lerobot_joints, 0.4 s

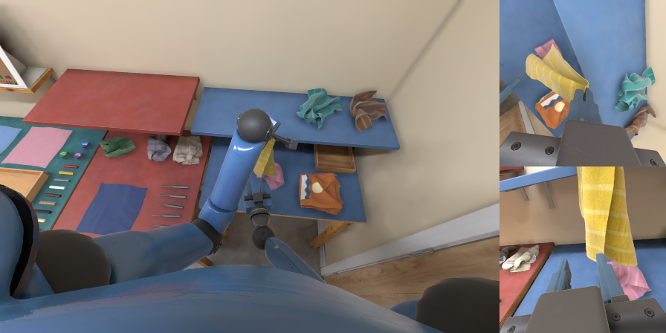R joints -48 -12 92 -87 -35 94, 472 29 1011, 96 21 -18, 22 -98 0, 39. L joints -29 19 122 -8 -106 81, 542 -4 1220, 57 -16 -81, 67 -49 56, 2. Torso joints 843. Base. Camera 98 7 1754, 51 6 -86, 11 -99 0
{"right_j1.pos": -47.9, "right_j2.pos": -12.2, "right_j3.pos": 91.8, "right_j4.pos": -87.3, "right_j5.pos": -34.8, "right_j6.pos": 93.9, "right_grip.pos": 41, "left_j1.pos": -28.9, "left_j2.pos": 19.1, "left_j3.pos": 121.9, "left_j4.pos": -8.3, "left_j5.pos": -105.6, "left_j6.pos": 81.4, "left_grip.pos": 2, "t1.pos": 843.3, "forward.pos": 0.0, "left.pos": 0.0, "turn_left.pos": 0.0}

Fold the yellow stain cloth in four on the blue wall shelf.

{"right_j1.pos": -47.9, "right_j2.pos": -12.2, "right_j3.pos": 91.7, "right_j4.pos": -87.3, "right_j5.pos": -34.8, "right_j6.pos": 93.9, "right_grip.pos": 41, "left_j1.pos": -28.6, "left_j2.pos": 19.1, "left_j3.pos": 121.9, "left_j4.pos": -8.2, "left_j5.pos": -105.5, "left_j6.pos": 76.8, "left_grip.pos": 0, "t1.pos": 843.3, "forward.pos": -0.1, "left.pos": 0.0, "turn_left.pos": 0.0}
